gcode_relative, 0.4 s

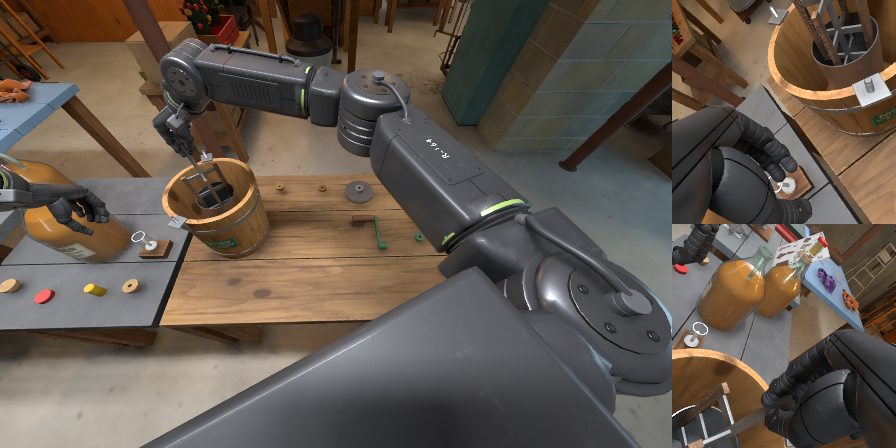R 646 90 362, 7 5 -100, 64 77 8, 0, tips 12 33 103, 21 44 106, 4 41 104, -9 36 47, -18 35 43. L 561 300 313, -22 8 -97, -88 42 23, 23, tips 13 -21 105, 18 -56 106, 4 -57 106, -11 -57 103, -23 -59 92. Base. Camera 119 -29 692, 50 -25 -83, -44 -90 0

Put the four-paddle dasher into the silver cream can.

T1 G91 G1 X0.3 Y0.1 Z-40.0
